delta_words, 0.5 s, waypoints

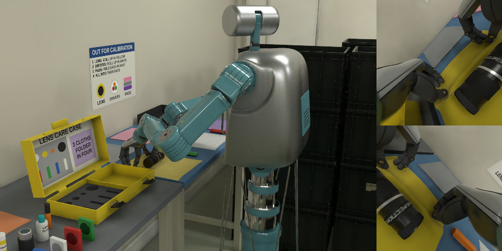R -166 627 1859, -2 100 0, -96 -2 27, 4, tips 15 39 124, 21 59 125, 4 57 125. L -231 627 1706, -2 100 1, 85 2 -52, 16, tips 15 -32 124, 21 -64 126, 4 -62 125. Base. Camera 1462, 0 26 97, 100 -1 0

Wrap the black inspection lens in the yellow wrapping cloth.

R left 1 up 22 away 1 tipright 1 open 20t500488501i500506501m500509501 L left 1 up 21 tipaway 0 open 19t500509501i500493500m500491500 B500500500
